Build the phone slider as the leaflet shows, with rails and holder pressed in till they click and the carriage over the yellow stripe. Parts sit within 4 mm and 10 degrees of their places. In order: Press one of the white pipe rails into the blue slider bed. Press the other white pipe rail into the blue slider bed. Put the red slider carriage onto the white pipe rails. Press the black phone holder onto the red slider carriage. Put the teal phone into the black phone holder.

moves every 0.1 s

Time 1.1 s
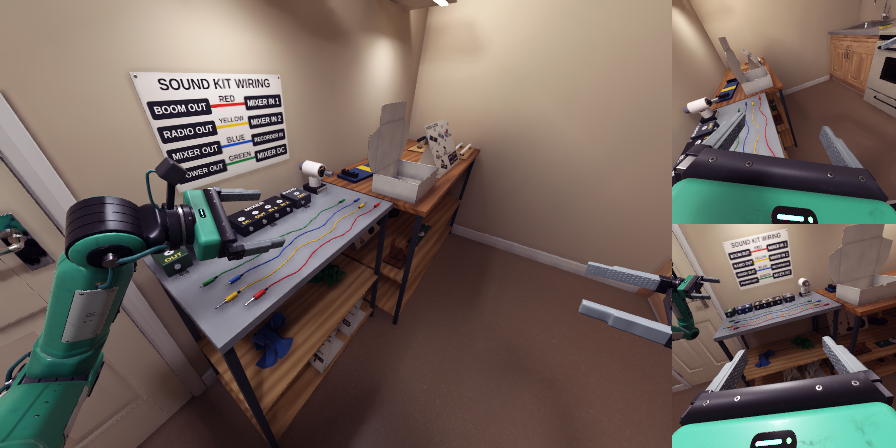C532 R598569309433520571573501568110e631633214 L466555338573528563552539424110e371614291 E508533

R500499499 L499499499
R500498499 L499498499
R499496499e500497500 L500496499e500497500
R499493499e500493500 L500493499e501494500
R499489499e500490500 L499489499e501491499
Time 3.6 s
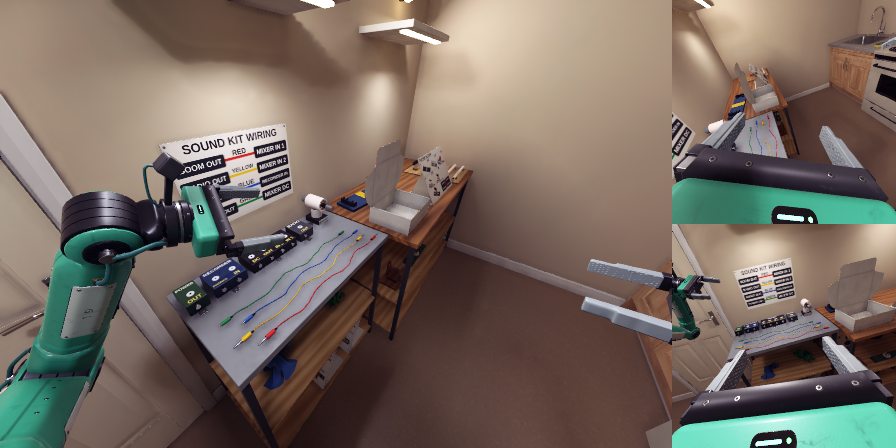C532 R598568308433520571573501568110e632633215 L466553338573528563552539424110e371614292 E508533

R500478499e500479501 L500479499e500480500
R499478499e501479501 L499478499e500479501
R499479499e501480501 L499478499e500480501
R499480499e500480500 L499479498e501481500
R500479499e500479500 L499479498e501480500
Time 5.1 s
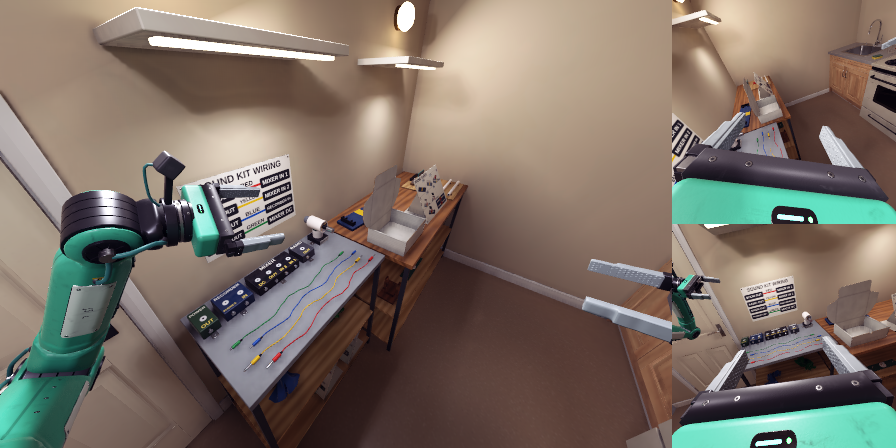C532 R598567308433520571573501568110e632633214 L466553338573528563552539424110e371614292 E508533

R500480499e500480501 L499480498e500481499
R499479499e500480500 L499479499e500481500
R499479498e500480500 L499479499e501481500
R499481498e499481500 L500481498e501482498
R499484499e497483499 L500484498e500484496
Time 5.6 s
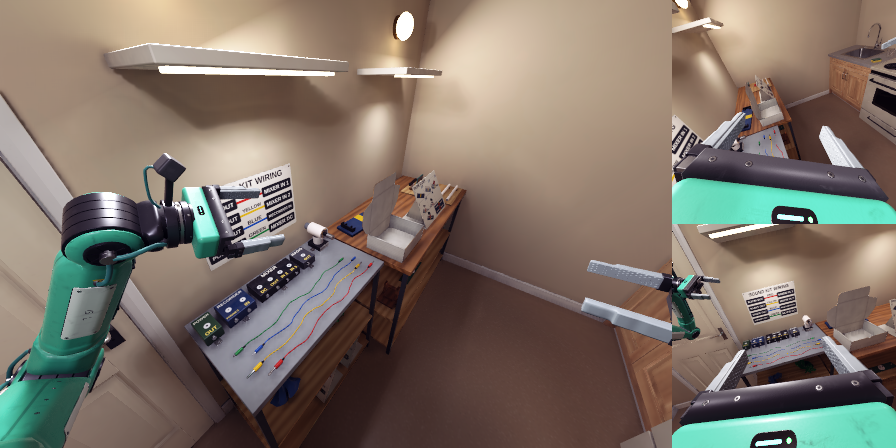C532 R598568308433520571573501568110e632633214 L466554338573528563552539424110e371614292 E508533

R499487499e497486499 L499487499e500488496
R499490498e499490500 L499490499e500492498
R500494499e501494500 L499494499e500495500
R500497499
hold
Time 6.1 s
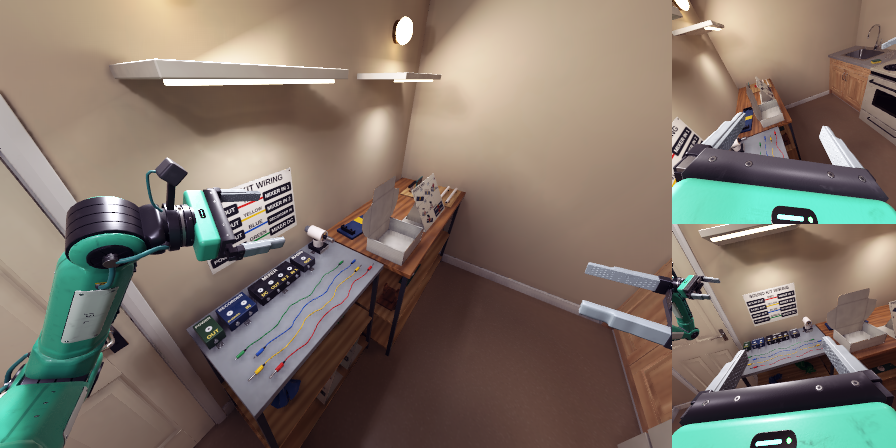C532 R598569308433520571573501568110e631633214 L466555338573528563552539424110e371614290 E508533

L500498498
hold
hold
R503502492
R508507484500500500496
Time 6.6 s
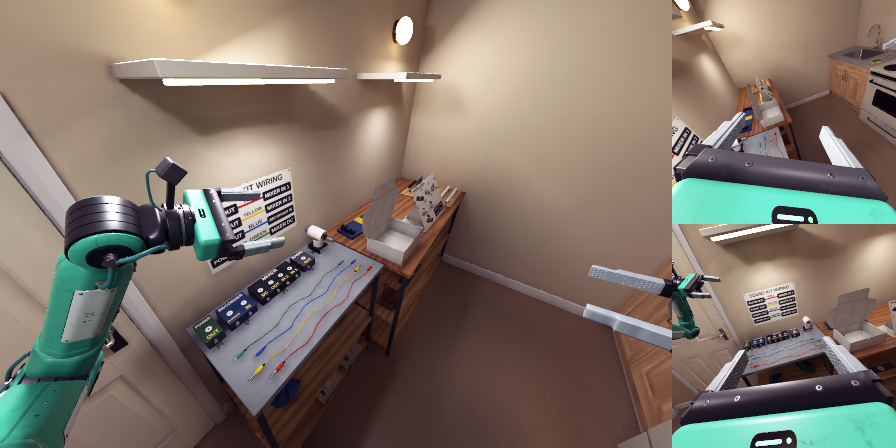C532 R600570306433520571573501568110e630634213 L466555338573528563552539424110e371614290 E508533

R513514475500501499500
R518520468498501498497
R521526463496502496500 L499499498
R522529460495504493496
R522531459493504492500
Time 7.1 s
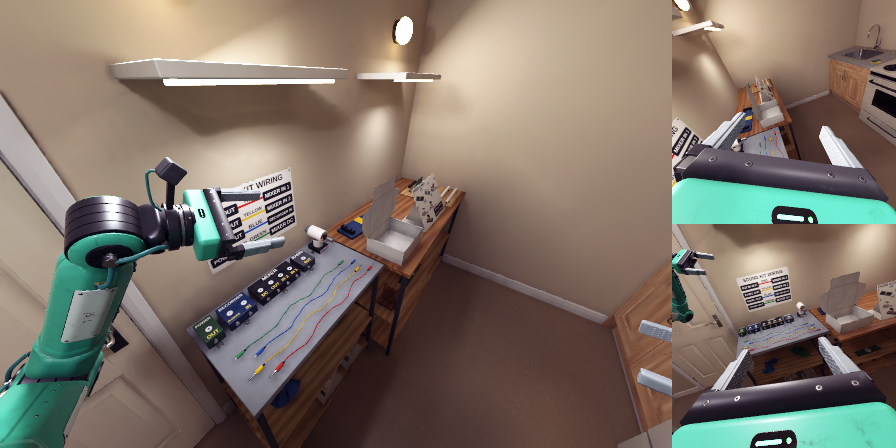C532 R611584288439529573577499564099e619641198 L466555338573528563552539424110e371614291 E508533

R522533460492504492497
R521534460492505491500
R521534459491506491496e478497461
R520535459490506491500e480486449
R519535458489506491497e480482446
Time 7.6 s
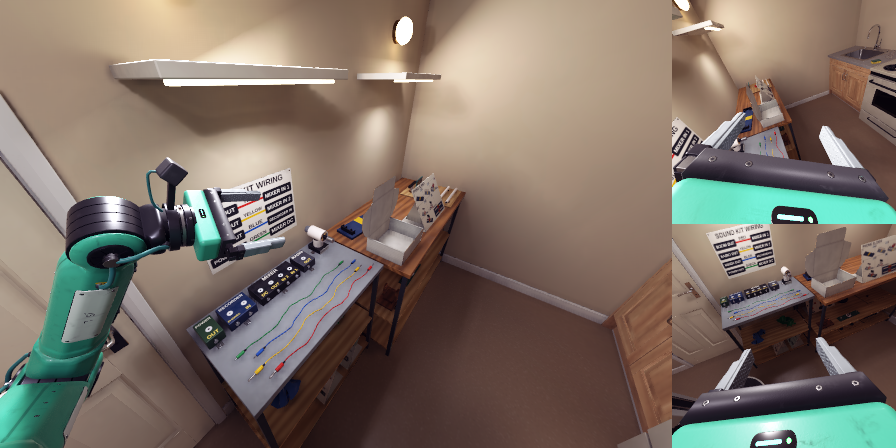C532 R623604266453550573583497556089e607640175 L466555338573528563552539424110e371614290 E508533

R518535457489506491500e478479448
R517534458489506491496e475477452
R516534457489507491500e471482462
R515534456489507491496
R514533456488506492500
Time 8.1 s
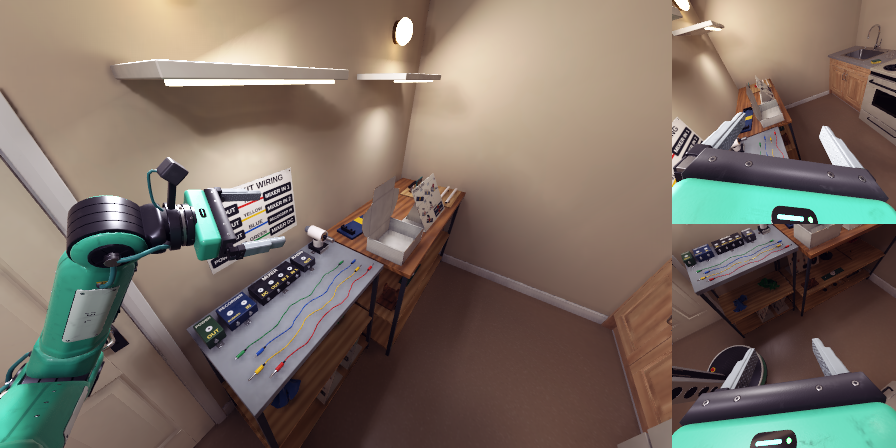C532 R632623242472571565588493546081e591631153 L466555338573528563552539424110e371614291 E508533

R513532455488506493497
R512531453489506493500
R511531452489506493496
R509530452490505494500
R508528451490505495497
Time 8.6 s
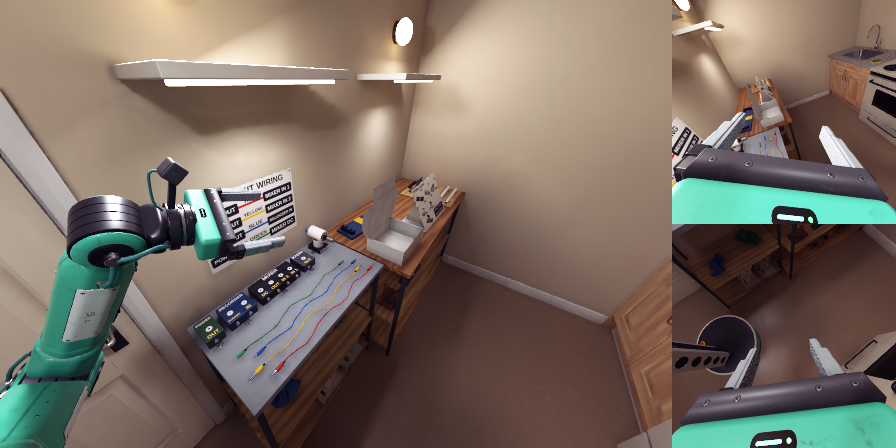C532 R638641217487585551592491538071e573626143 L466555338573528563552539424110e371614291 E508533

R507527451491505496500
R506526451492504496496e471494493
R504525450495502497500
R503523451498501499497
R502521454
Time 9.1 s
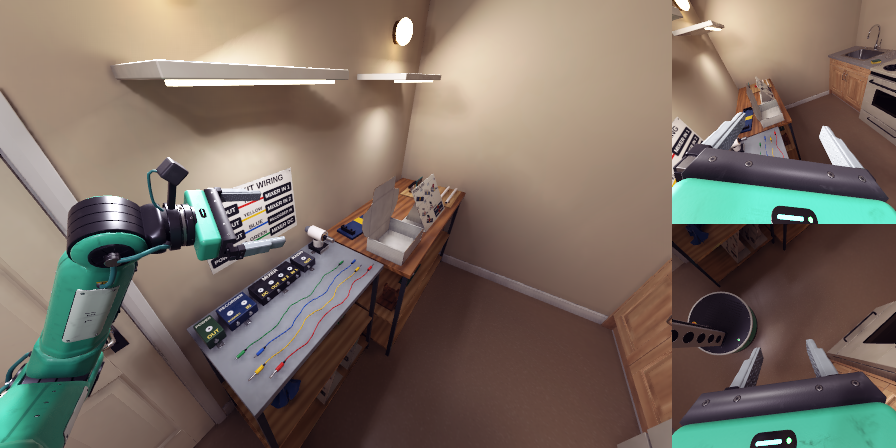C532 R641655189494590543593490535064e559622138 L466555338573528563552539424110e372614291 E508533

R501518458499500500496e485495497
R500513468
R500508480
R500503490
hold
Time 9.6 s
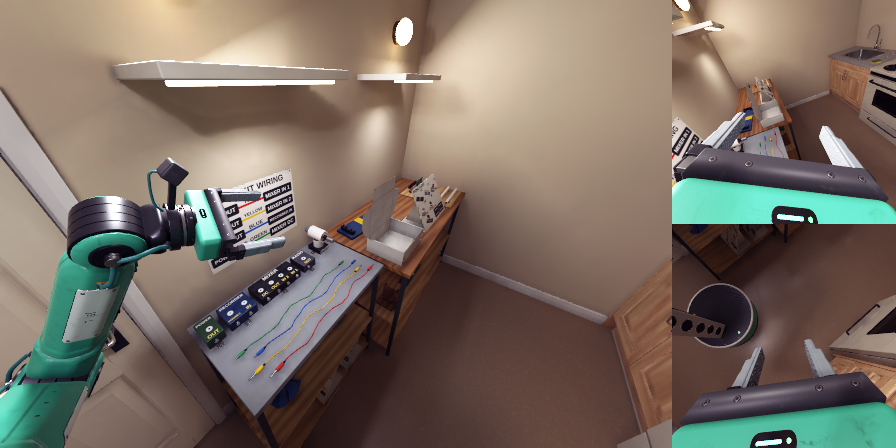C532 R641660177494590542593490535060e554620137 L466555338573528563552539424110e371614291 E508533

hold
R500500500
hold
B501499500
B503496501
B505493502
B507490503
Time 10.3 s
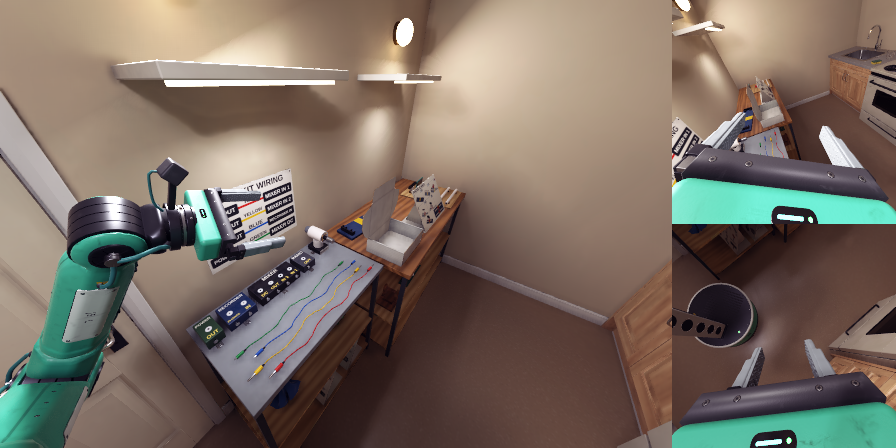C532 R641660177494590542593490535060e555620137 L466555338573527563552539424110e372615292 E508533

B509488503
B512485504
B514482505
B515479505
B517477506
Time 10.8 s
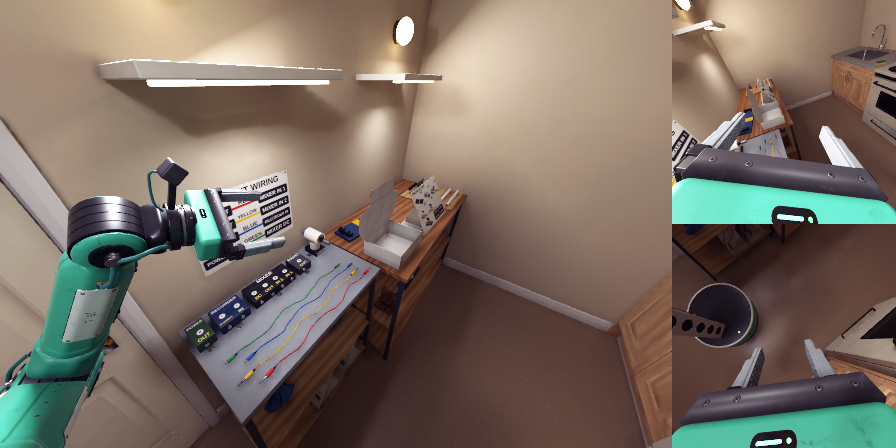C532 R641660177494591542593490535060e554619137 L466555338573527563552539424110e372614291 E508533

B519475507
B521472507
B523469508
B525467509
B527465509
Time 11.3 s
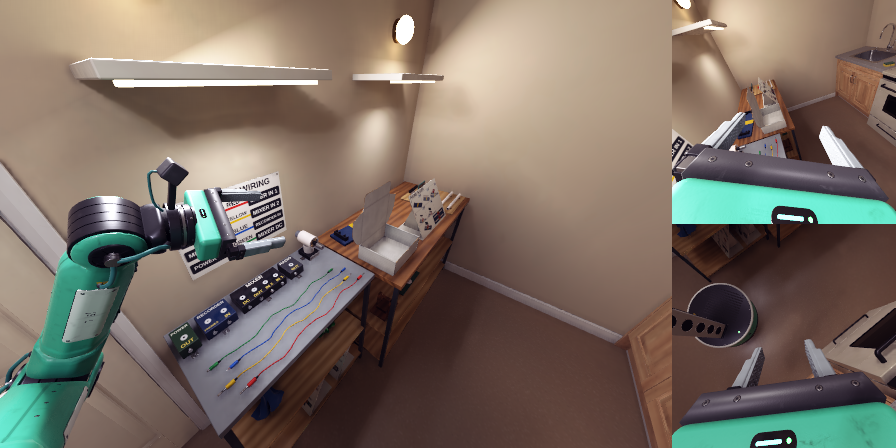C532 R641660177494590542593490535060e554619137 L466555338573527563552539424110e372615291 E508533

B529463509
B530461510
B532458511
B533456511
B534455512
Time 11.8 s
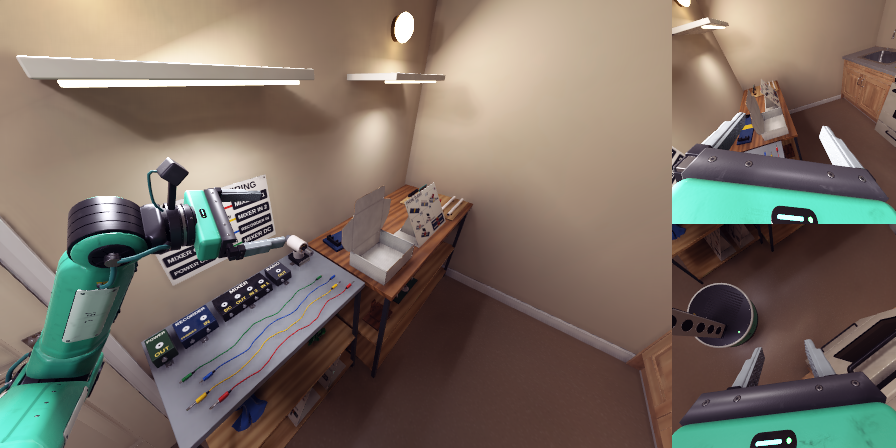C532 R641660177494591542593490535060e554619137 L466555338573527563552539424110e372614291 E508533

B536453512
B538451513
B538450513
B539449513
B541447514
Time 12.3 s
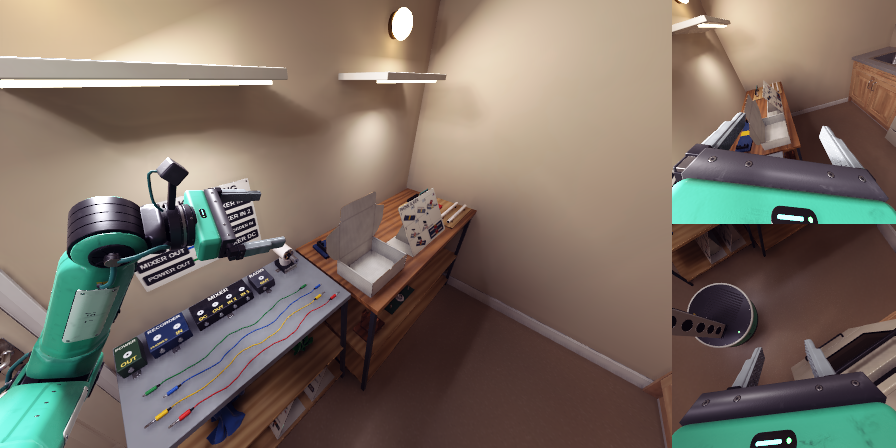C532 R641660177494591542593490535060e554619137 L466555338573528563552539424110e372614291 E508533

B542446515
B542445515
B543444514
B544443514
B544442515
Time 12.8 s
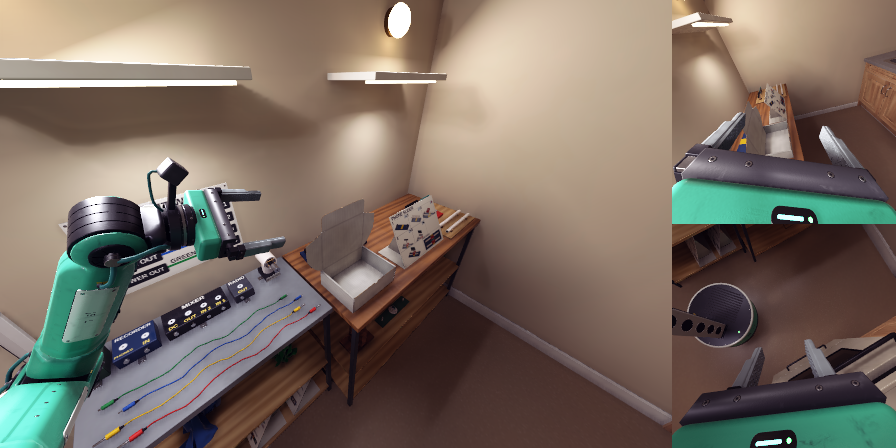C532 R641660177494590542593490535060e554619137 L466555338573528563552539424110e372614291 E508533

B545442516
B545441516
B545441515
B546441515
B546441515
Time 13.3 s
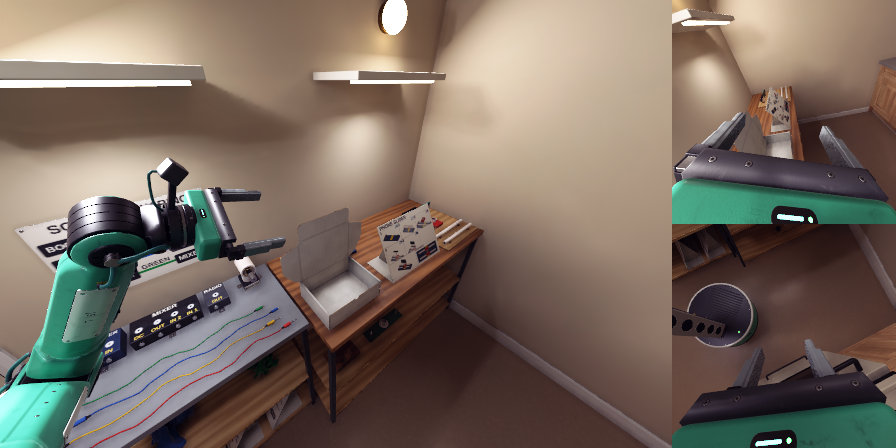C532 R641660177494590542593490535060e554619137 L466555338573528563552539424110e371614291 E508533

B545441516
B545441516
B545441515
B545442515
B545442515
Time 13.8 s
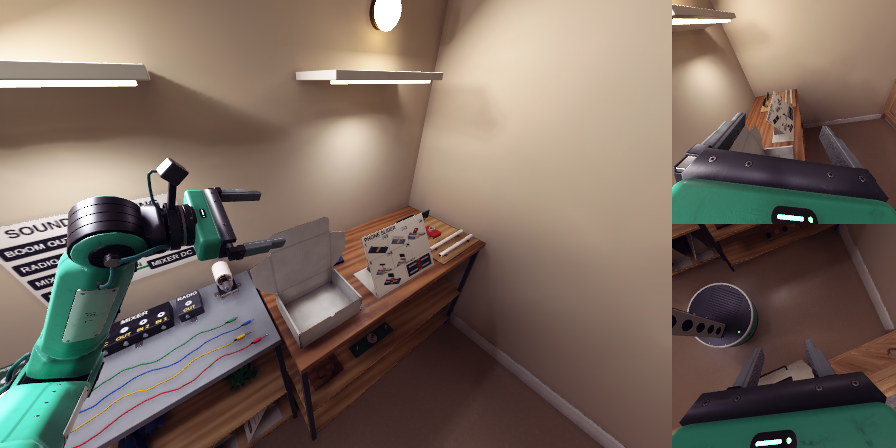C532 R641660177494590542593490535060e554619137 L466555338573528563552539424110e371614291 E508533

B544443515
B543444515
B542445514
B541446514
B540447514
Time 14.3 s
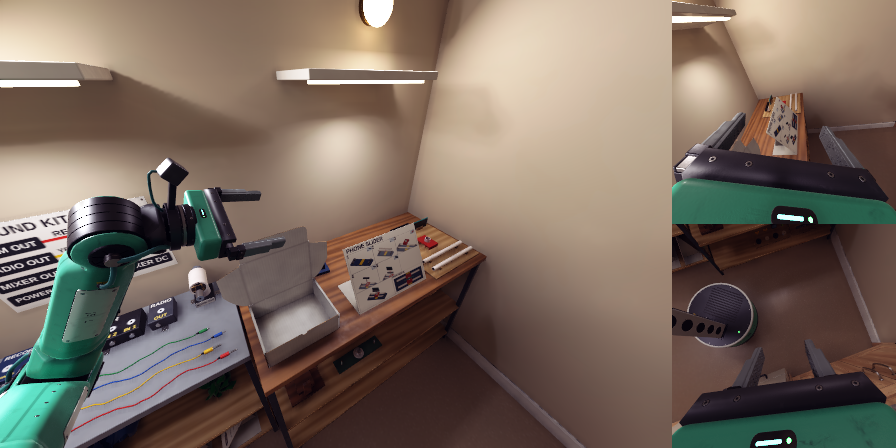C532 R641660177494591542593490535060e554619137 L466555338573528563552539424110e371614291 E508533

B540448513
B539450513
B537452513
B536453512
B535455512
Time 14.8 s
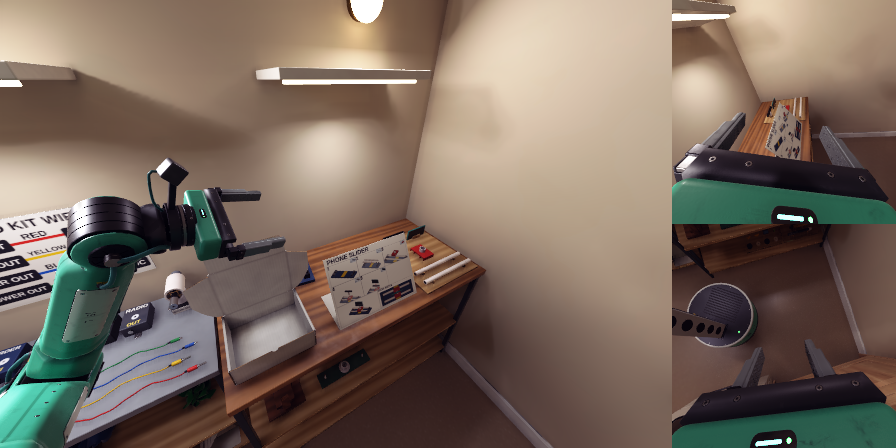C532 R641660177494591542593490535060e554619137 L466555338573528563552539424110e371614291 E508533

B533457512
B531459511
B530460510
B528463509
B526465509
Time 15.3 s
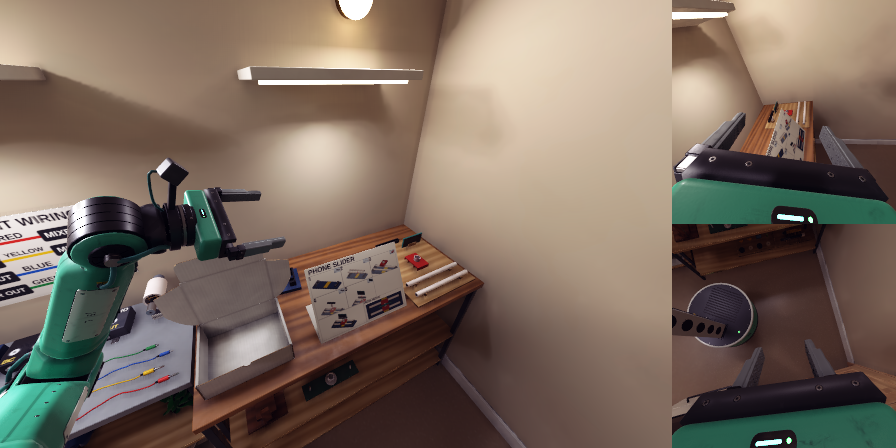C532 R641660177493591542593491535060e554619137 L466555338573528563552539424110e371614291 E508533

B525467509
B524469508
B521472507
B519475507
B517478506
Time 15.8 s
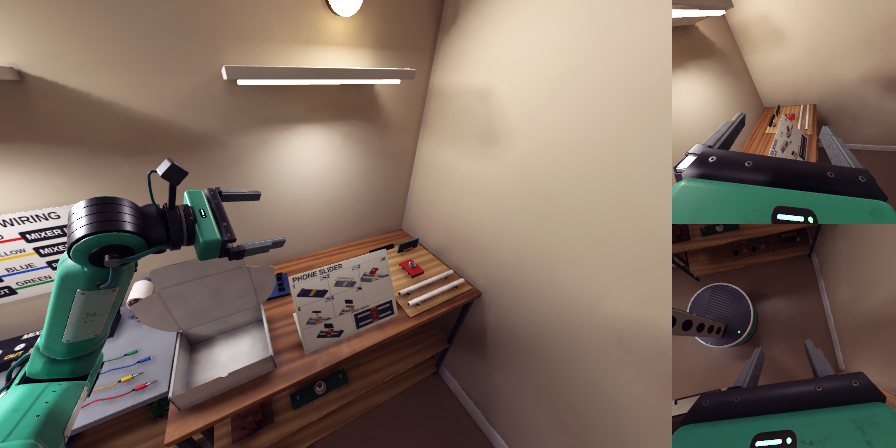C532 R641660177493591542593491535060e553619136 L466555338573528563552539424110e371614291 E508533

B515480505
B513482504
B512485504
B510488503
B507490502
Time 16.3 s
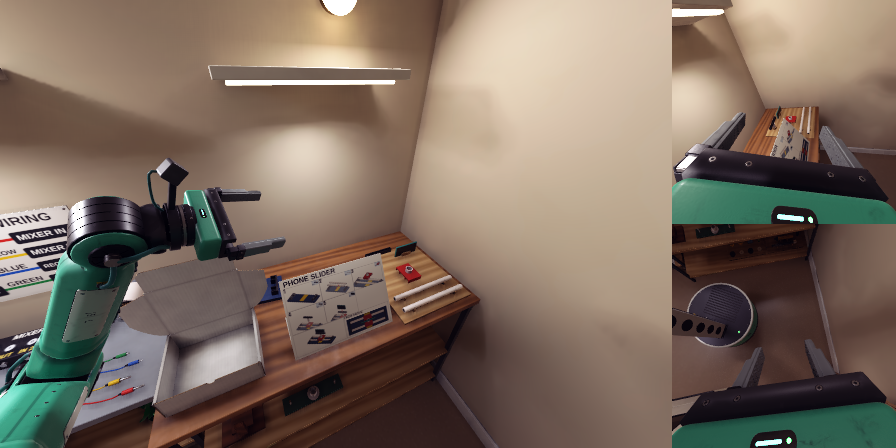C532 R641660177493591542593491535060e554619137 L466555338573528563552539424110e371614291 E508533

B505493502
B503496502
hold
hold
hold
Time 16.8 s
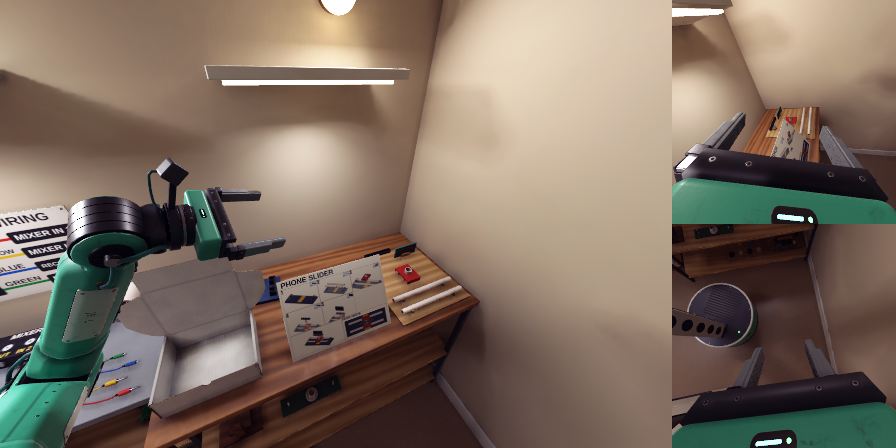C532 R641660177494591542593490535060e554619137 L466555338573528563552539424110e371614291 E508533

hold
hold
hold
B500499502
B501497507
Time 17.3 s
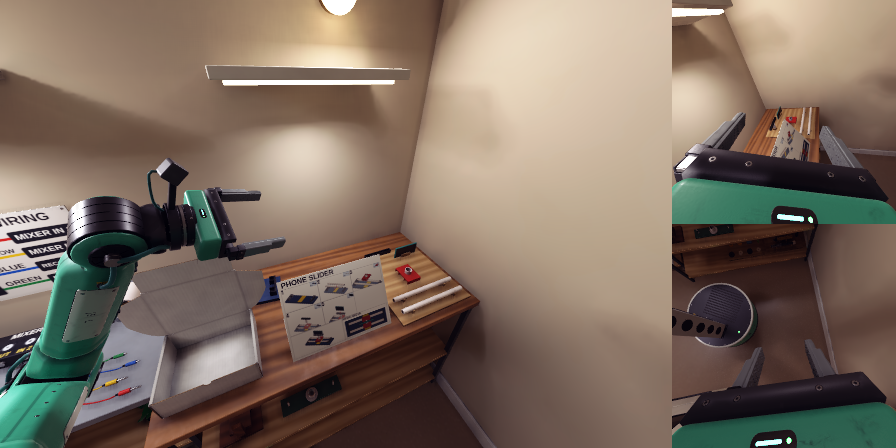C532 R641660177494591542593490535060e554619137 L466555338573528563552539424110e371614291 E508533

B502495514
B502492521
B503489527
B504487533
B505485539
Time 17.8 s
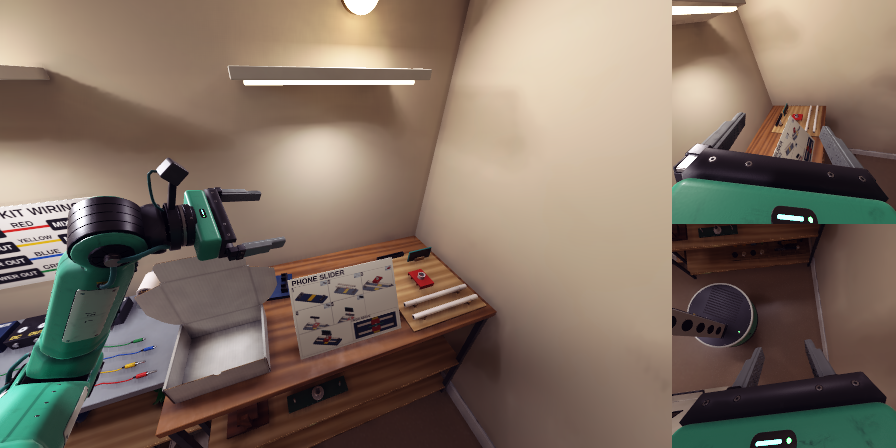C532 R641660177494590542593490535060e554620137 L466555338573528563552539424110e372614291 E508533

B505482545
B506480550
B507479555
B508477560
B508475565
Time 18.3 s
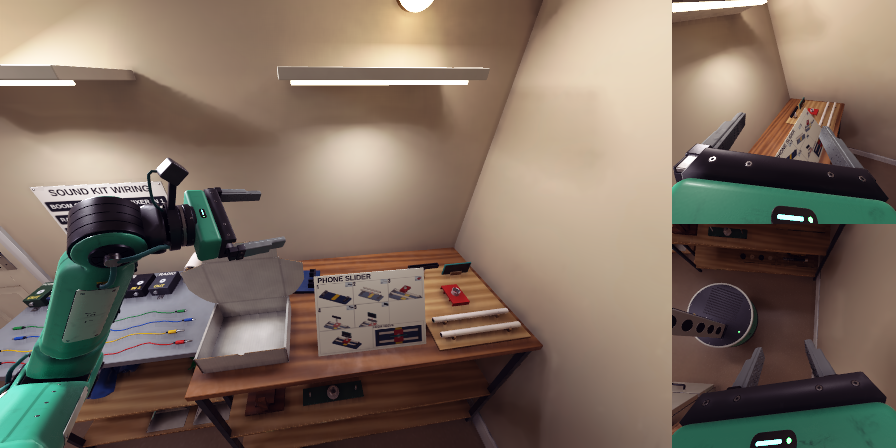C532 R641660177494590542593490535060e554619137 L466555338573527563552539424110e372615291 E508533

B509473569
B509472572
B510471575
B511470578
B511469580
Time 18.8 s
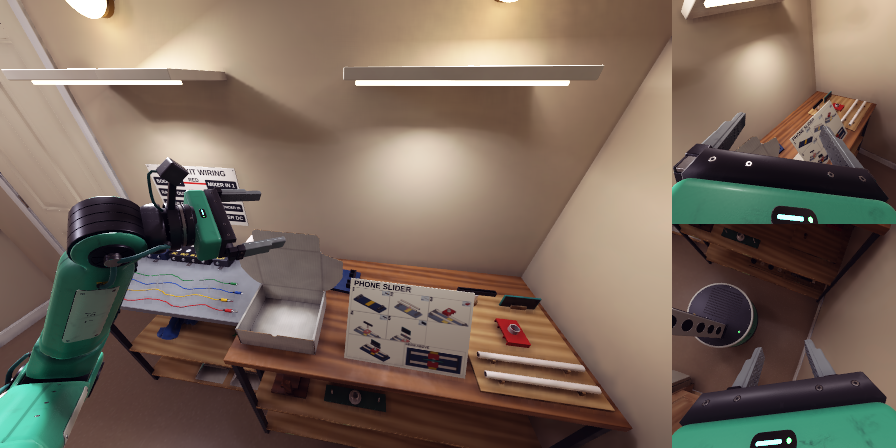C532 R641660177494590542593490535060e554620137 L466555338573527563552539424110e372615292 E508533

B510469581
B511468582
B511468583
B511468583
B511469582
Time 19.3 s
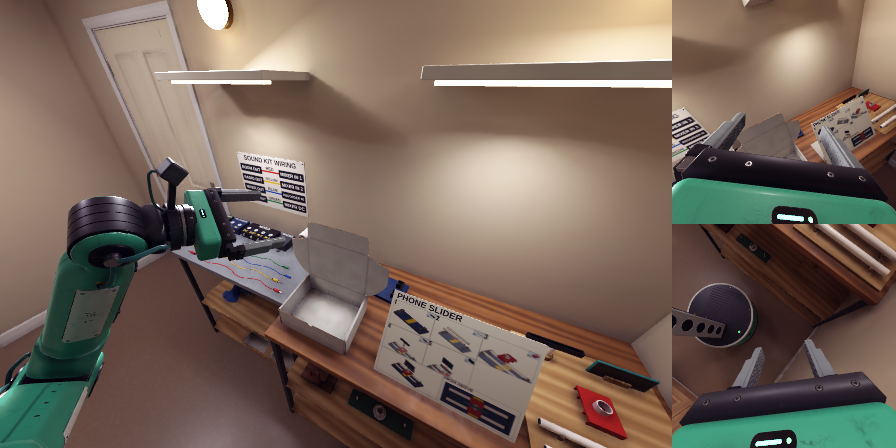C532 R641660177494590542593490535060e554619137 L466555338573528563552539424110e371615291 E508533

B511469581
B511469579
B510470577
B510472574
B509473571
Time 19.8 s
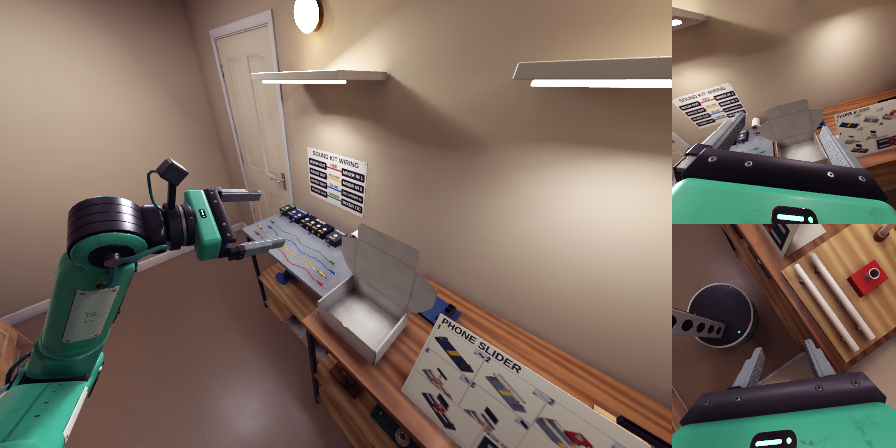C532 R641660177493591542593491535060e554619137 L466555338573528563552539424110e371615291 E508533

B509474567
B508475563
B507477559
B507479554
B506481549
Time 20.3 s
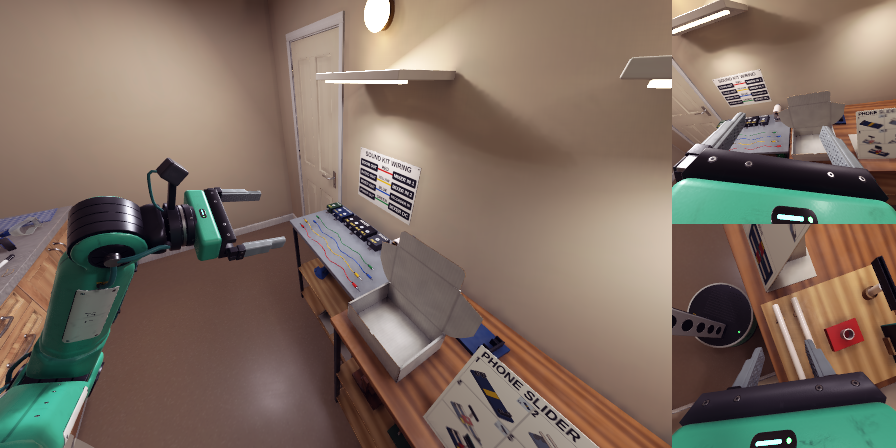C532 R641660177493591542593491535060e554619137 L466555338573528563552539424110e371615291 E508533

B505483543
B504486537
B504488531
B503490525
B502493519
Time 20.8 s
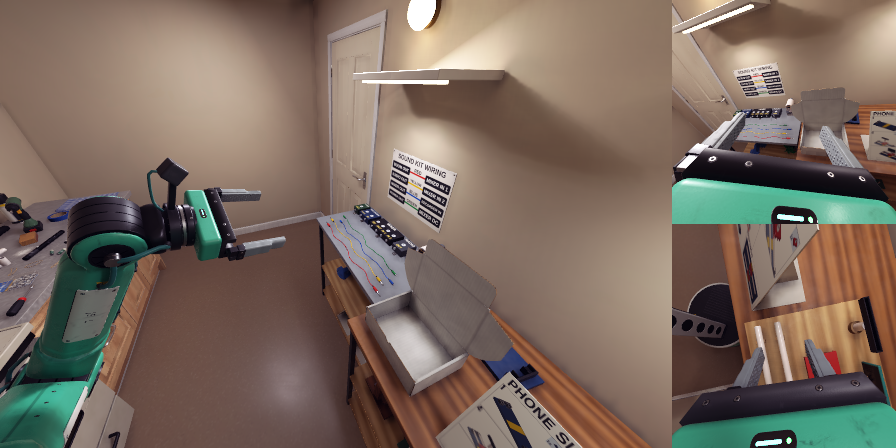C532 R641660177494591542593491535060e554619137 L466555338573528563552539424110e371614291 E508533

B501496512
B501498505
hold
hold
hold
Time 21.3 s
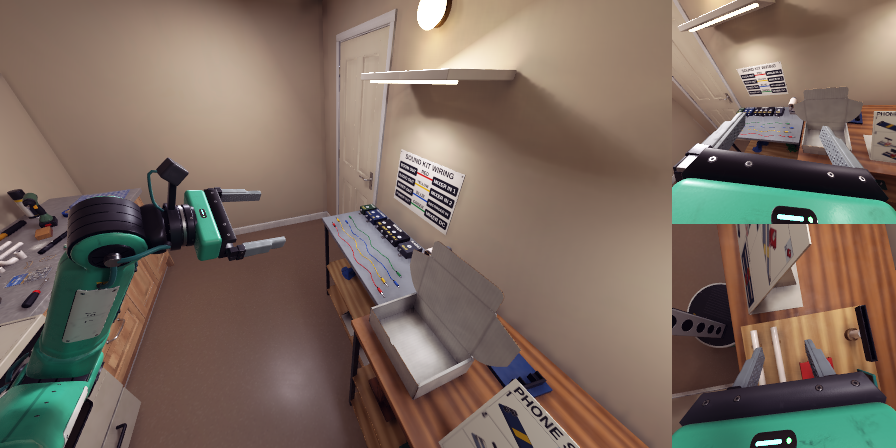C532 R641660177494591542593490535060e554619137 L466555338573528563552539424110e372614291 E508533

hold
hold
E490502
E468505
E438509
E407513
